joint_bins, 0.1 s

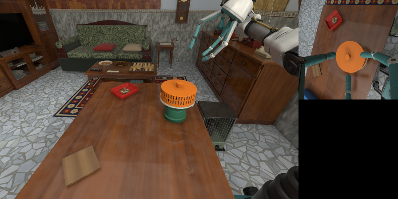R joints 149 80 -93 132 -78 108 66, 374 -317 323, 48 -13 -87, -84 22 -50, 72, tips 0 -43 200, 37 21 200, -36 21 200. Torso joints 258. Base. Camera 549 249 470, 4 -83 -56, -100 -5 0

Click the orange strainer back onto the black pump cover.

done
